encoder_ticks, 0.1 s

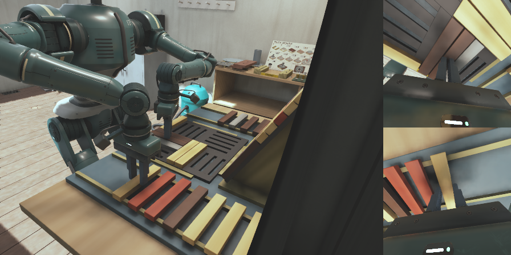R joints 98 51 -116 99 -87 70 -44, 466 -267 50, -1 1 -100, -100 0 1, 27. L joints 71 9 -84 96 -107 95 -71, 385 -39 55, -1 0 -100, 40 -92 -1, 6. Torso joints 384. Base. Camera 827 -626 436, -46 77 -43, 84 54 6
3168,2628,726,3174,1057,2843,1552,27,2860,2149,1096,3142,825,3132,1237,6,384,0,0,2048

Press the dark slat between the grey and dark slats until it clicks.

3172,2628,729,3172,1062,2849,1549,19,2847,2148,1083,3129,811,3115,1229,8,384,0,0,2048
